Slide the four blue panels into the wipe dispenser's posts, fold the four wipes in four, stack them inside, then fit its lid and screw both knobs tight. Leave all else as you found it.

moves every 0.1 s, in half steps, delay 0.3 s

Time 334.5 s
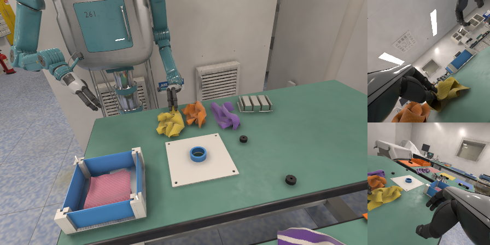C535 R407590421541590512544492411052t515513624i521580625m504580625e315558476 L477615443504564423497577564000t514459625i525454624m503452626e462560549

L494456491512504500500
L490452489513504501500
L487450487517504504500
L484448485520506506500
L481446481522506507500
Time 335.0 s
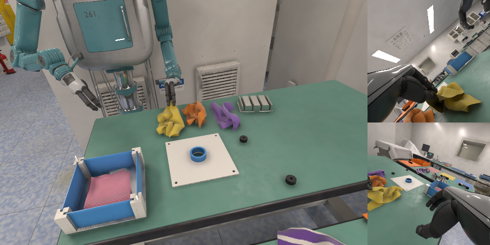C535 R407590421541590512544492411052t515513624i521580625m504580625e315558476 L476606441502571429498571571000t514459625i525454624m502452626e466557555

L477446476525508509500
L474446474528508511500
L474444474528508511500
L473446475528508511500
L475446476530508510500
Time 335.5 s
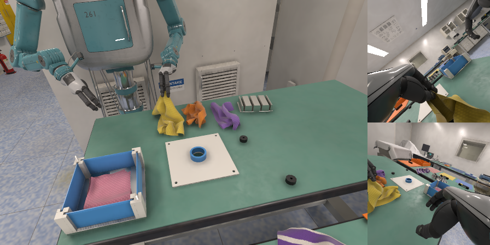C535 R407590421541590512544492411052t515513624i521580625m504580625e315558476 L471593437495583444499556583000t514459625i525454624m502452626e487554554

L476446475530508510500
L473444475527508510500
L470442476525508509500
L469442478522506510500
L470442480522506510500
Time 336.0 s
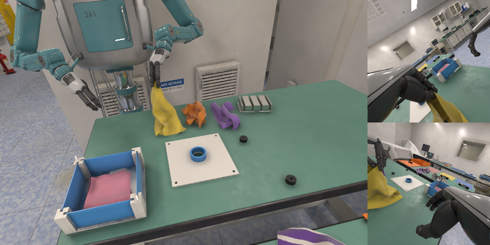C535 R407590421541590512544492411052t515513624i521580625m504580625e316558476 L463579431483593468500533595000t514459625i525454624m502452626e506555533

L469440482521506509500
L468442479519506508500
L471448482519504508500
L476456485516504505500
L483468489511502505500
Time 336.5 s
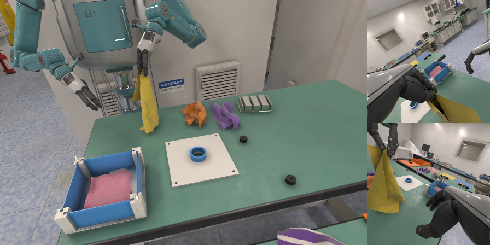C535 R407590421541590512544492411052t515513624i521580625m504580625e316558476 L455564427474596489504513599000t514459625i525454624m502452626e506556507

L488478492508502503500
hold
hold
L500500500
hold
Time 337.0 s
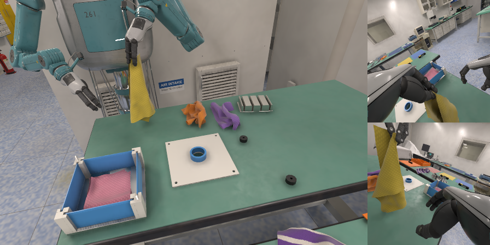C535 R407590421541590512544492411052t515513624i521580625m504580625e316558476 L449553424470595502507501600000t514459625i525454624m502452626e502554490

hold
hold
hold
hold
hold
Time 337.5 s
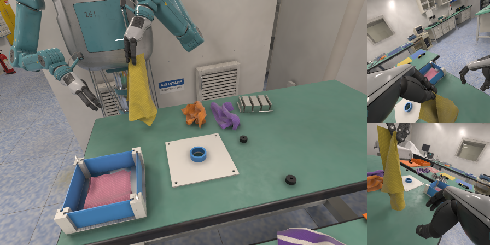C535 R407590421541590512544492411052t515513624i521580625m504580625e315558476 L449553423470595502507500600000t514459625i525454624m502452626e502554489

hold
hold
hold
hold
hold
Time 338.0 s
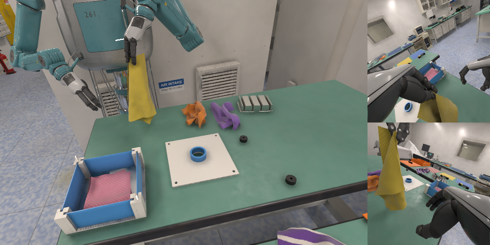C535 R407590421541590512544492411052t515513624i521580625m504580625e315558476 L449553423470595502507500600000t514459625i525454624m502452626e502554489

hold
hold
hold
hold
hold
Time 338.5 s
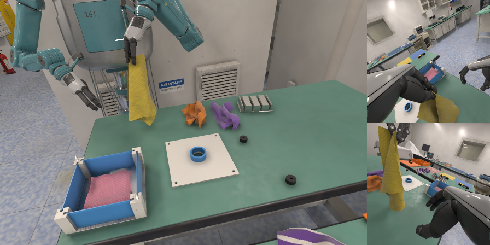C535 R407590421541590512544492411052t515513624i521580625m504580625e315558476 L449553423470595502507500600000t514459625i525454624m502452626e502554489

hold
hold
hold
hold
hold
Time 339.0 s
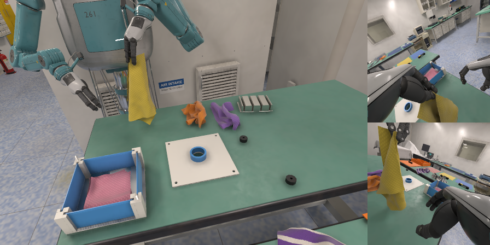C535 R407590421541590512544492411052t515513624i521580625m504580625e315558476 L449553423470595502507500600000t514459625i525454624m502452626e502554489

hold
hold
hold
hold
hold
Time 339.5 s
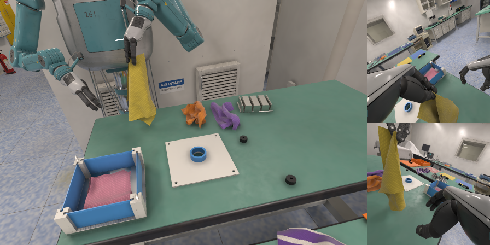C535 R407590421541590512544492411052t515513624i521580625m504580625e315558476 L449553423470595502507500600000t514459625i525454624m502452626e502554489

hold
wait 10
L500500500500502500500
L500500500500506500500
L500500500500510500500
L498500499500516500500
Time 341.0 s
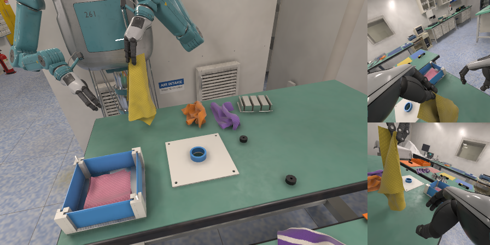C535 R407590421541590512544492411052t515513624i521580625m504580625e315558476 L449553423470595502508500600000t514459625i525454624m502452626e502554489

L499500497499520497500
L501500498499524497500
L500500500499528497500
L498498499499528497500
L498500499499528497500
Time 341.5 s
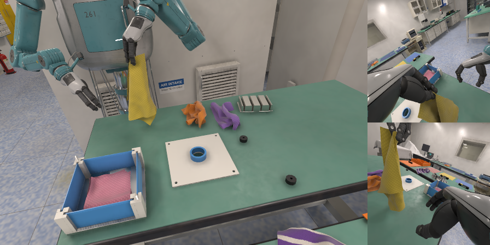C535 R407590421541590512544492411052t515513624i521580625m504580625e315558476 L448553423471596506521500598000t513459625i525454624m502452626e504553488

L498500499498528499500
L500500500498528499500
L500500500498528496500
L498498499498530496500
L498498499499530497500t504480492
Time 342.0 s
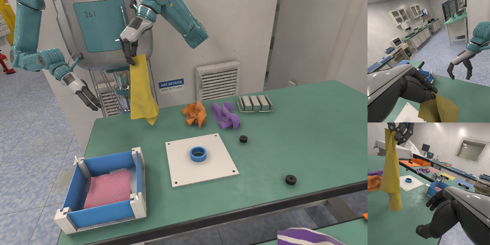C535 R407590421541590512544492411052t515513624i521580625m504580625e315558476 L448553423475596512545501589000t513458625i525454624m502452626e506550486

L498500499499528497500
L498500499498528499500
L498500499497528498500
L500500500497528498500
L500500500497530498500
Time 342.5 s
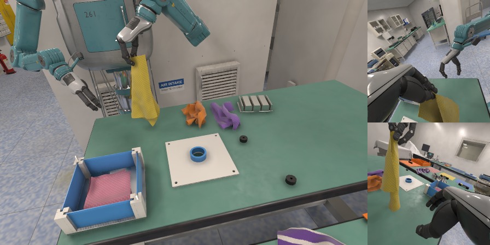C535 R407590421541590512544492411052t515513624i521580625m504580625e316558476 L448553423482597516567500574000t513458625i525454624m502451626e508546482

L498500499498530499500
L498500499498528499500
L500500500497528498500
L500500500497528498500
L497500501497526498500
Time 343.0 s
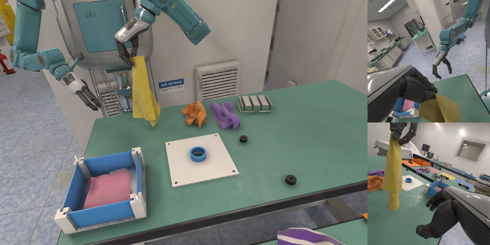C535 R407590421541590512544492411052t515513624i521580625m504580625e316558476 L448553423488598518584501554000t513458624i525454624m502451626e508544477

L497500501498522499500
L500498500498518499500
L500500500498512499500
L500500500500508500500
L500500500500504500500
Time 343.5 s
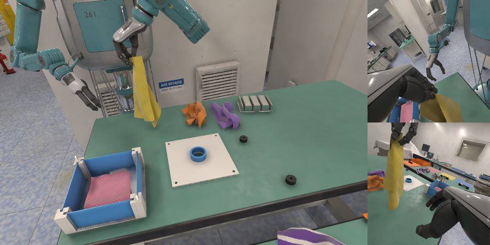C535 R407590421541590512544492411052t515513624i521580625m504580625e316558476 L448553423494598517594500533000t512458624i525454624m502451626e506541473

hold
hold
hold
hold
hold
hold
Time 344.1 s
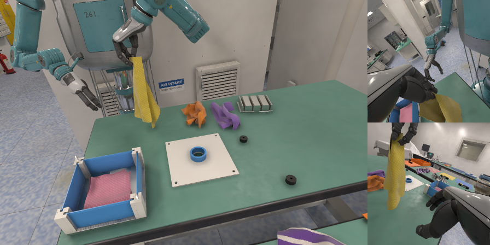C535 R407590421541590512544492411052t515513624i521580625m504580625e316558476 L448553423495598517596500528000t512458624i525455624m502451626e506540472

hold
hold
hold
hold
hold
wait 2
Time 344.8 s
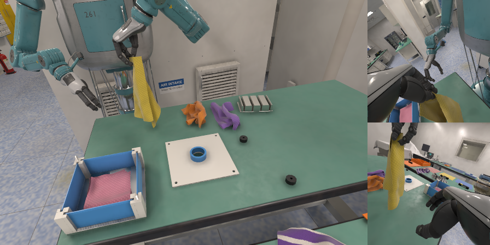C535 R407590421541590512544492411052t515513624i521580625m504580625e315558476 L448553423495598517596500528000t512458624i525455624m502451626e506540472

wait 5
R502500501502500497500t500506500i500495500m500496500
R503500502503502492500m500495500
R508498503506502487500
R513496506508504484500i500499500m501500500
R516496505511506479500t501507499i500496500m500498500
R517496506514506475500t500501500i500499500m500499500
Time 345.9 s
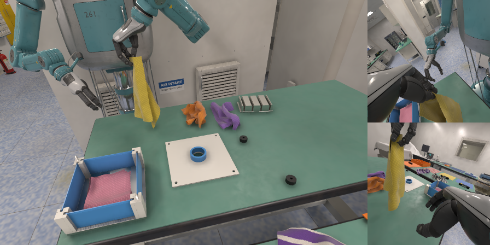C535 R407590421544589513544492410045t515517624i521577625m504577625e315558477 L448553423495598517596500528000t512458624i525455624m502451626e506540472

R517494506514506475500t500506500i500496500m500497500
R516496508514506475500t500497500i500501500m500500501
R518496509512506474500t500497500m500501500
R519496508513506473500m500501500
R519496508515506474500
